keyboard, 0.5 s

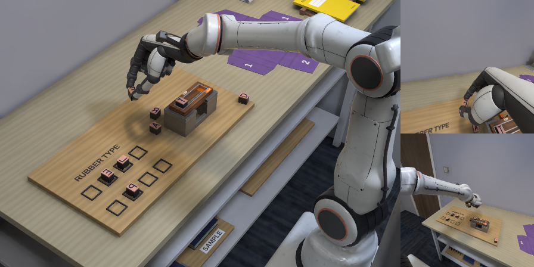R -120 940 1206, -48 86 -18, -38 -2 92, 9, tips 22 45 176, 22 85 178, 9 64 89, -14 60 80, -31 59 73. Base. Camera 1106, 3 67 74, 100 -4 0

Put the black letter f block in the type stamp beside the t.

> d48 f5 w19 q12 x9
